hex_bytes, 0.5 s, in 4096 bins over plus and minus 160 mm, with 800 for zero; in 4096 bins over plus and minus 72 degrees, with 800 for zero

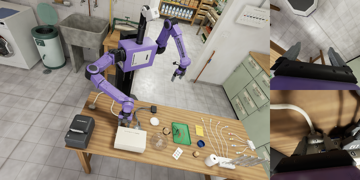R 58 921 483, -4 94 -34, 99 0 -13, 53. L 538 825 985, 0 100 0, 87 0 50, 94. Base. Camera 1790, 11 72 68, 99 -16 0

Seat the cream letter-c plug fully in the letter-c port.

7DF80980F7FA8027F451E800800800800800800000800800800
